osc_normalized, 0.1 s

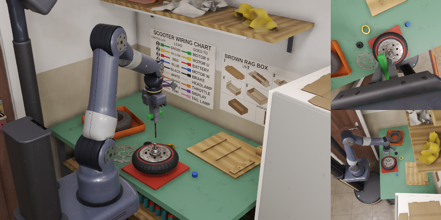R 438 122 239, 0 0 -100, -15 -99 0, 15. Base. Camera -595 -1011 1060, 62 64 -45, 72 -70 -1

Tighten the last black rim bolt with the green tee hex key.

[-0.019, -0.023, 0.006, -0.001, 0.000, 0.328, 1.00, 0.000, 0.000, 0.000]
